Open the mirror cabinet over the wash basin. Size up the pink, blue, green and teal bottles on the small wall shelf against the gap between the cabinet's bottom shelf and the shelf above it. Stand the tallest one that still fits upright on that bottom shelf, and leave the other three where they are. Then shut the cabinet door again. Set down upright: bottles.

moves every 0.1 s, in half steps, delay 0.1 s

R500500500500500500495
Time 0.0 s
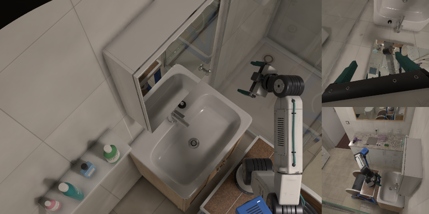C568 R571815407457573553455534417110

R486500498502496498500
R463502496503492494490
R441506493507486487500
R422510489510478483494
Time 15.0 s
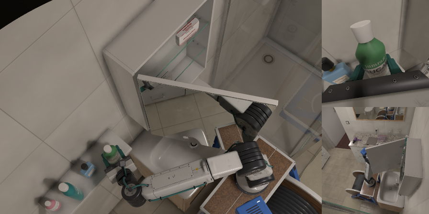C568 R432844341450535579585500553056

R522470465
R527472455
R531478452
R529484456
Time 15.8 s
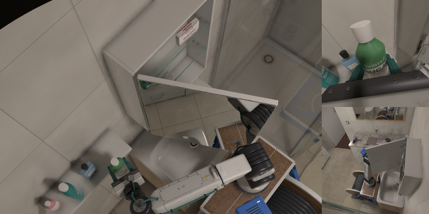C568 R441835326450535579585500553056

hold
R502496498
R509480489
R517460476
R526444463
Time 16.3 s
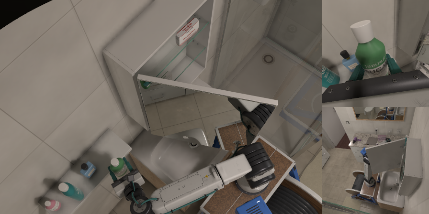C568 R441834325450535579585500553056

R531432454502498502500
R537422452
R541416451500498500500
R543414455500496500500
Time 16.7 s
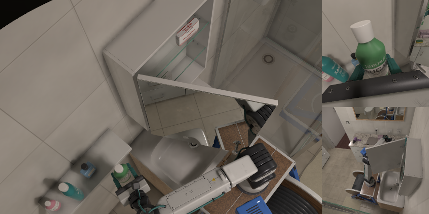C568 R448819316449534579584500554056

R548414458502494500500
R551414468502492500500
R556414476500490500500
R561414487500486500500
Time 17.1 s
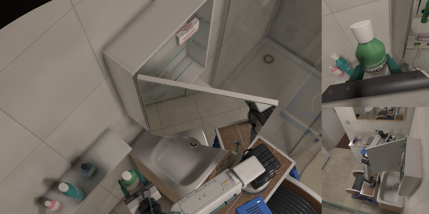C568 R458801306446534577581499558056

R562416495500484500500
R563416507500484502500
R562418513500482502500
R563418521500482502500
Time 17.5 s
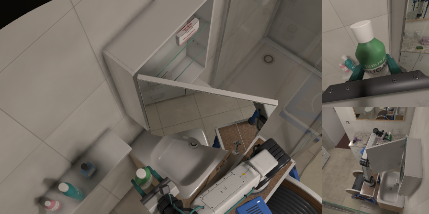C568 R472782305437534570574500567056

R561420527500482502500
R558420532500480504500
R558418536500480504500
R555420540502482504500
